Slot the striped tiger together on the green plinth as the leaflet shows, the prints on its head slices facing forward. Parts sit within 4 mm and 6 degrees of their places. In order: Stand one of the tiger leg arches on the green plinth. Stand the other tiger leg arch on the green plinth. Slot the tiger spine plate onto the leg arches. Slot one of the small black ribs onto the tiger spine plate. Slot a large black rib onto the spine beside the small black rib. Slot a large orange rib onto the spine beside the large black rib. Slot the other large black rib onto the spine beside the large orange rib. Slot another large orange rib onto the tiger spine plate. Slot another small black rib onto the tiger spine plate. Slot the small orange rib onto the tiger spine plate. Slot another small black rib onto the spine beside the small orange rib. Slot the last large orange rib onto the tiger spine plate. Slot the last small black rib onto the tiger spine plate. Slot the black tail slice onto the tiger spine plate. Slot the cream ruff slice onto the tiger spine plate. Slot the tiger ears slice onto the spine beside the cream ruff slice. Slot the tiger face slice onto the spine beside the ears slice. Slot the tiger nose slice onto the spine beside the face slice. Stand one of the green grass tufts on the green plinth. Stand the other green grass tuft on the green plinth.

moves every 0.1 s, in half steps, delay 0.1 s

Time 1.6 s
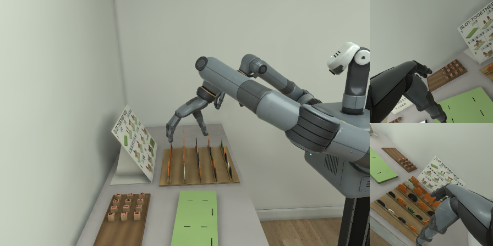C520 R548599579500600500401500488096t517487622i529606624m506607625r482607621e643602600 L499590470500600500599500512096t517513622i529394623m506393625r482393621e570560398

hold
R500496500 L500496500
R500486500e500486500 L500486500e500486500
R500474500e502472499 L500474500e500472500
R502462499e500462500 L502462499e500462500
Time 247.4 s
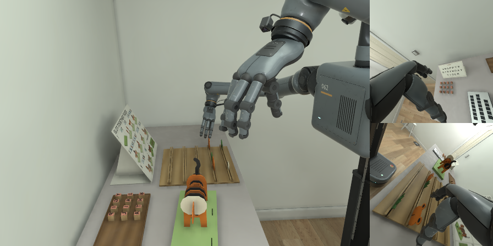C520 R524647612479598499490497401096t517489622i529602625m506606624r482606621e603584589 L530541366500600500582500557096t517513622i529394623m506393625r482393621e627527347

R499514498499500498500i499493498m500489500r501490500
R500526500t500504500i500500499m500495500r500495500
R500538500t500496499i500501500m500499500r500497500
R500548500t500504500i499492500m500495500
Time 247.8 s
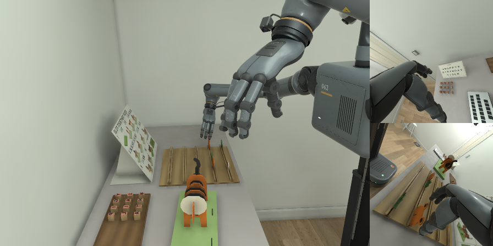C520 R524650612480598498490496401071t517504625i528591625m506592624r483592621e601585588 L530541366500600500582500557096t517513622i529394623m506393625r482393621e627526347

R500552500t500499499i500497500m500498500r500499500
R500544500
R500530500t500499499
R500514500
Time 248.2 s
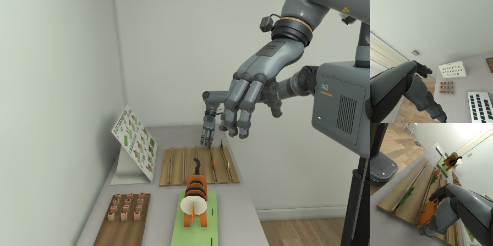C520 R524661612480598498490496401069t517503624i527589625m506590624r483591621e596589584 L530541366500600500582500557096t517513622i529394623m506393625r482393621e627527347

Rt500501500
hold
hold
R500500500
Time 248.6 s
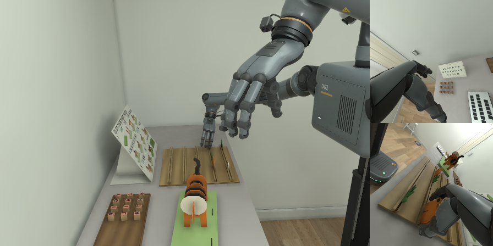C520 R524663612480598498490496401070t517503624i527589625m506590624r483591621e595589584 L530541366500600500582500557096t517513622i529394623m506393625r482393621e627526347

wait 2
Rt500505500i500495500m500495500r500495500
Rt500510500r501489500
Rt500505500i500495500m500495500r500495500
Rt500504500i500495500m500495500r500495500
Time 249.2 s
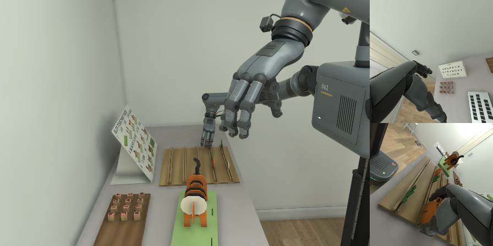C520 R524663612480598498490496401060t517509624i527586625m506586624r484583621e595589584 L530541366500600500582500557096t517513622i529394623m506393625r482393621e627527347

Rt500498500i500499500m500495500
Rt500502500m500501500r500497500
Rt500503500
Rt500504500i500499500m500502500r500498500
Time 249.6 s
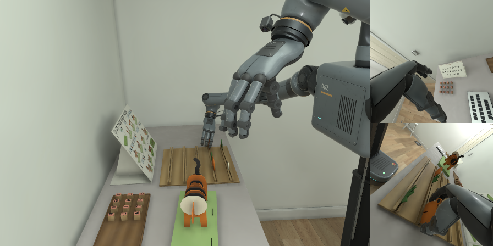C520 R524663612480598498490496401058t517509624i527585625m506583624r484580621e595589584 L530541366500600500582500557096t517513622i529394623m506393625r482393621e627526347

Ri500498500
hold
Ri500497500
Rm500502500r500502500
hold
Rm500502500r500502500
Rm500502500r500502500
Rm500502500r500502500
Rm500502500r500502500
Rm500502500r500502500
Rm500502500r500502500
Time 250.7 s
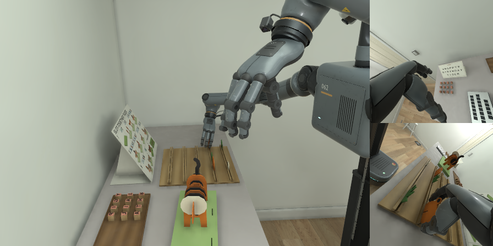C520 R524663612480598498490496401060t517510624i527585625m506588624r484583621e595589584 L530541366500600500582500557096t517513622i529394623m506393625r482393621e627527347

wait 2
R500486500m500514500r499513499
R500466500
R499438498m500514499r499513499
R499414496m500511498r499510499e534464526
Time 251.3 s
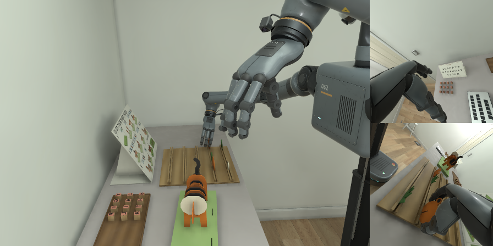C520 R523659612480598498490496401066t517510624i527585625m506600625r483594621e597588585 L530541366500600500582500557096t517513622i529394623m506393625r482393621e627526347

R495400489m500509499r499508499e532458526
R488394480m500507500r499507499e525458522
R479400468e514464515
R469404457e505470509
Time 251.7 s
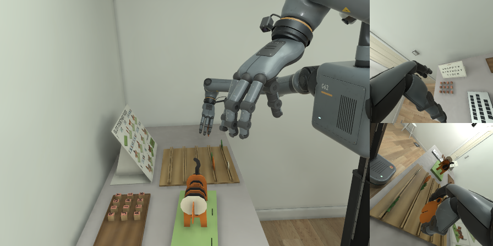C520 R522639610480598499490497401072t517510624i527585625m506612623r482605620e604580590 L530541366500600500582500557096t517513622i529394623m506393625r482393621e627526347

R462418444e495476505
R455430434e486480502
R448442425
R442454418
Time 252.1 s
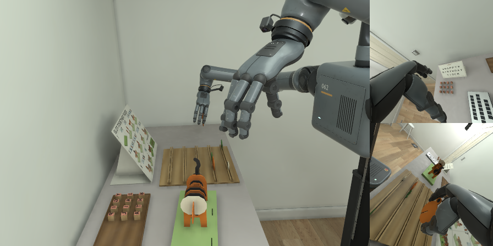C520 R514621598480598499490497401073t517510624i527585625m506613624r482607619e604575592 L530541366500600500582500557096t517513622i529394623m506393625r482393621e627526347

R439468415
R438480411
R438488411498506501500
R440494409499516502500
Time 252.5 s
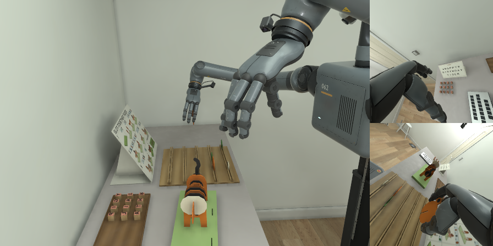C520 R501613580480598499490497401073t517510624i527585625m506613624r482607619e595575589 L530541366500600500582500557096t517513622i529394623m506393625r482393621e627526347

R442498408499526502500
R445500405499532502500
R450500402501536502500e480506489
R455500398501538502500
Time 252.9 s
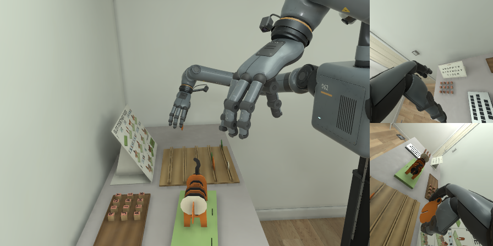C520 R488612560480598502473497404073t517510624i527585625m506613624r482607619e588578585 L530541366500600500582500557096t517513622i529394623m506393625r482393621e627526347

R461500397499538502500
R468502393499538502500
R477502392498538501500
R484502390500538500500
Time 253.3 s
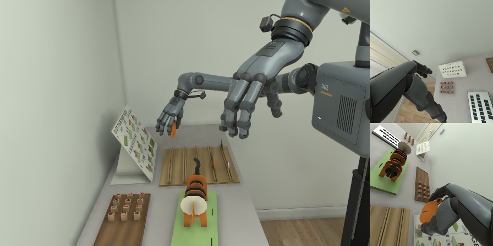C520 R480612537482598508447497415073t517510624i527585625m506613624r482607619e583579581 L530541366500600500582500557096t517513622i529394623m506393625r482393621e627526347

R492500388501538502500
R498500388501538502500
R507502390499538502500
R513502391499538502500
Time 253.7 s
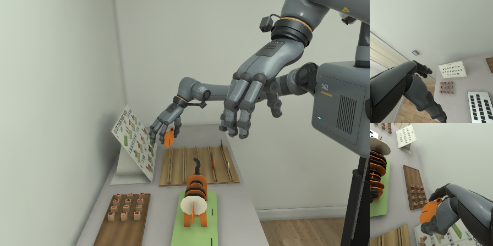C520 R478612513485598514425498434073t517510624i527585625m506613624r482607619e574584573 L530541366500600500582500557096t517513622i529394623m506393625r482393621e627526347

R520500391500538500500
R527500393500538500500
R533500393500538500500
R535500395500538500500
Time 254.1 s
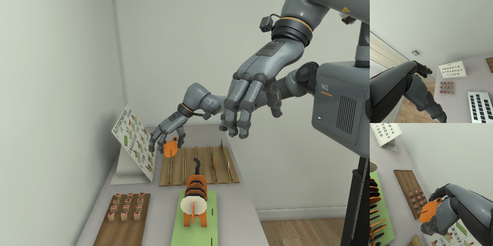C520 R482612490489598517409497458073t517510624i527585625m506613624r482607619e565590559 L530541366500600500582500557096t517513622i529394623m506393625r482393621e627526347

R538502396500538500500
R538504398500538500500
R538506398500538500500
R538508398500536500500
